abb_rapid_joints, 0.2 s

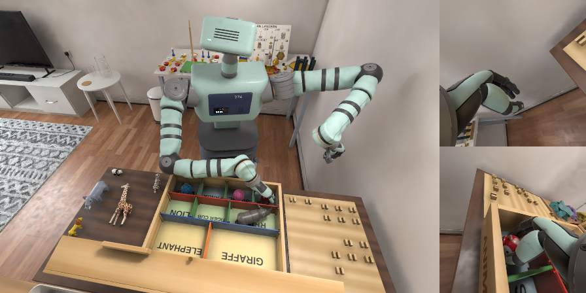R joints 66 20 -66 99 59 -73 74, 433 130 35, -15 18 -97, 77 64 0, 35, tips 13 14 104, 20 61 105, 5 62 105. L joints 111 95 -113 131 -141 132 -82, 333 405 160, -25 -3 -97, 13 -99 0, 15, tips 13 -25 104, 20 -53 105, 5 -53 105. Torso joints 193. Base. Camera 881 -86 818, -70 4 -71, 6 100 -1
T_ROB_R: MoveAbsJ [66.2,19.9,-66.0,98.6,58.8,-72.7,73.7], vmax, fine, tool0;
T_ROB_R: g_MoveTo 34.7;
T_ROB_R: Set_thumb [12.9,14.3,104.5];
T_ROB_R: Set_index [19.7,61.0,105.3];
T_ROB_R: Set_middle [5.1,62.2,105.3];
T_ROB_L: MoveAbsJ [111.0,95.2,-112.6,130.7,-141.5,131.7,-82.0], vmax, fine, tool0;
T_ROB_L: g_MoveTo 15.0;
T_ROB_L: Set_thumb [12.6,-25.4,104.5];
T_ROB_L: Set_index [20.0,-53.1,105.3];
T_ROB_L: Set_middle [5.2,-53.1,105.4];
Set_torso [192.8];
Set_base [0.0,0.0,0.0];

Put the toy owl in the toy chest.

T_ROB_R: g_MoveTo 38.9;
T_ROB_R: Set_thumb [12.9,12.3,104.5];
T_ROB_R: Set_index [19.7,63.4,105.4];
T_ROB_R: Set_middle [5.1,65.2,105.3];
T_ROB_L: g_MoveTo 15.1;
T_ROB_L: Set_thumb [12.6,-25.5,104.5];
T_ROB_L: Set_index [19.8,-53.6,105.7];
T_ROB_L: Set_middle [5.2,-53.6,105.3];
Set_base [0.0,0.1,0.0];
